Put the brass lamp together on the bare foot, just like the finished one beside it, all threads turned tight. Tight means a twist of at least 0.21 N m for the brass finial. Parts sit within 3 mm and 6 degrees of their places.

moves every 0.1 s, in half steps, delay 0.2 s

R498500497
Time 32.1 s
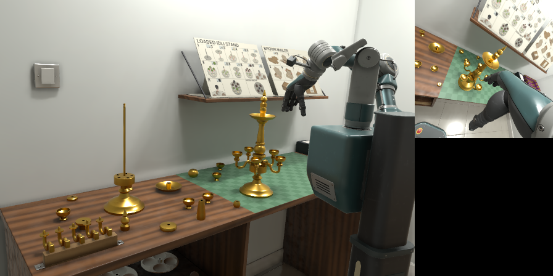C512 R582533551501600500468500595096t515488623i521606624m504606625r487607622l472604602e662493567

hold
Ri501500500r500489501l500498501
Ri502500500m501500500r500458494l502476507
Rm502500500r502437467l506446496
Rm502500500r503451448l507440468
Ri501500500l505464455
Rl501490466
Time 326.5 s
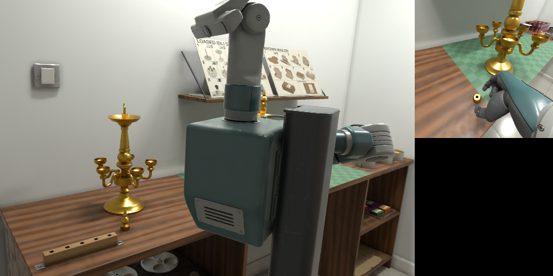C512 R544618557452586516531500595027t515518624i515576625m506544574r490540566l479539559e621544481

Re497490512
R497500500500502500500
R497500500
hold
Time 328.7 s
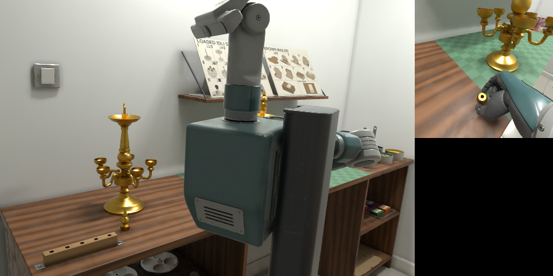C512 R539629561453587518536500593020t515523624i515571626m506544574r490540566l478539560e617552491

Ri500495500
Ri500494500
Ri500493500
Ri500493500
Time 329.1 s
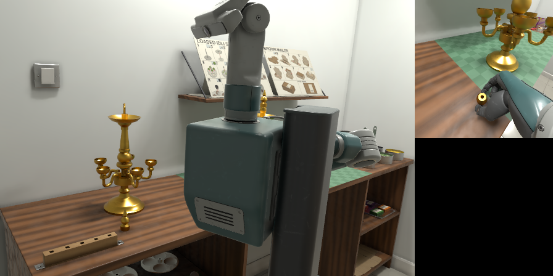C512 R539629561453587518536500593019t515521624i516565626m506544574r490540566l478539560e617552491

Rt501507499i501494498m500500499r500500499l501500499
Rt501515497i502489495m500500497r500500497l501500497
Rt502521495i503485493
R499498498m500500497r500500497l501500497
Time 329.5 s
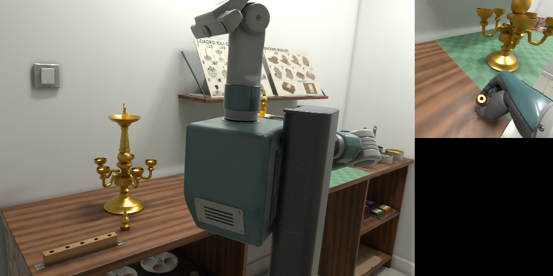C512 R539629561453587518536500593017t515520625i515560626m506544574r490540566l478539560e617552491

R499488498i503484495m500500497r500500497
R498476497m500500497r500500497l501500498
R498464497m500500497r500500497l500500498
R499458498
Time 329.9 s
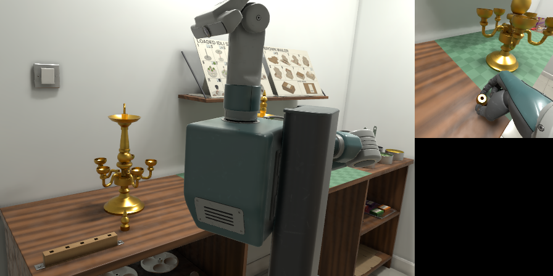C512 R539628561453587518536500593015t515523624i516561625m507544570r490540562l479539556e617552491

R499462498i501483493m500500497r500500497l500500498
R497474500
R499484498i502483494m500500497r499501498l500501498
hold
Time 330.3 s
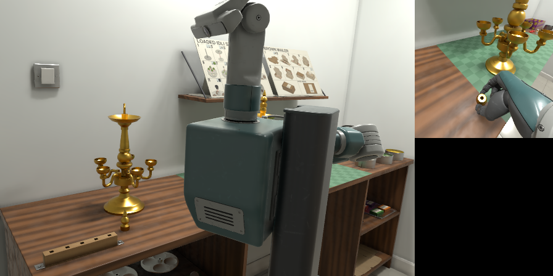C512 R539620561453587518536500593015t514523624i516561626m507544567r491540559l479539554e618547490

R499496498t503518496m500501498r500501499l500501499
hold
Rm500501499r500501499l500501499
hold
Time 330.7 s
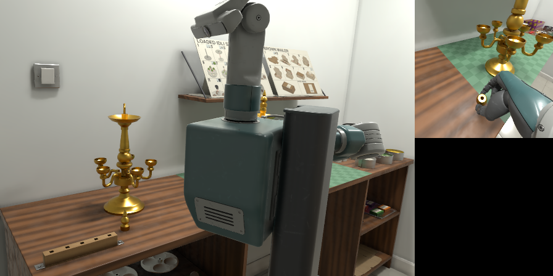C512 R539618561453587518536500593015t515523624i516561626m507545564r490541557l479540552e618546489

R496496498500498500500
R489476499500492500500t502518496r500502499l500501500
R479454499500486500500
R455436497500478500500
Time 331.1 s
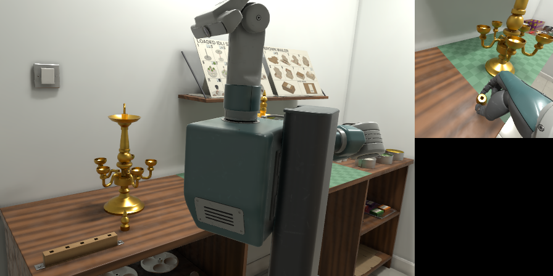C512 R539618561453587517535500594015t515523624i516561626m507546563r490542556l478541551e618545490

R430426499500472500500
R415422498500470500500
R412424498500470500500
R410428499500470500500
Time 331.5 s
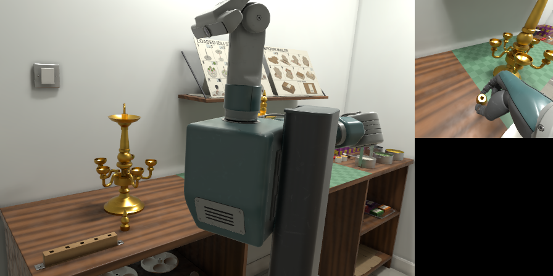C512 R530606561451587510521500598015t515523624i516561626m507546563r490543556l478542551e617537493

R412428501500470500500
R412426501500470500500
R412426501500472500500e460506556
R412426501500472500500e456516560
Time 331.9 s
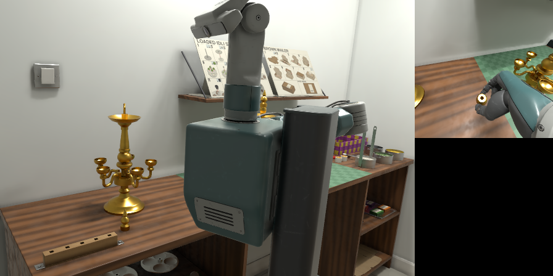C512 R512591561451587499499501600015t515523624i516561626m507546563r490543556l478542551e610531504

R414424501500470500500e451522561
R414424501500470500500
R414424501500470500500
R414424501500470500500
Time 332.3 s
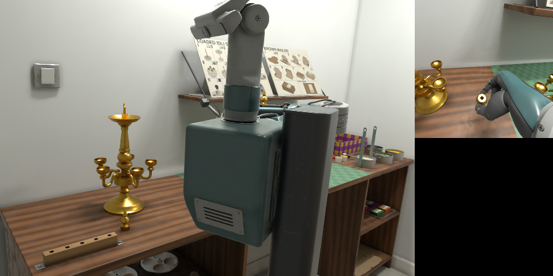C512 R494575561453587488478501598015t515523624i516561626m507546563r490543556l478542551e601533517

R414422501500468503500
R415424498498468501500
R414424497500470500500
R412426495500470500500
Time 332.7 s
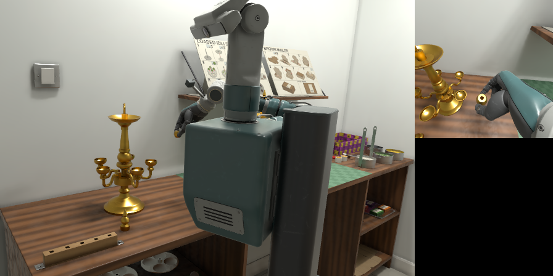C512 R476560562457587477457502590015t515523624i516561626m507546563r490543556l478542551e585539531

R413428492501468502500
R412430488501468502500
R410434486502470499500
R411440481502472499500e385472509
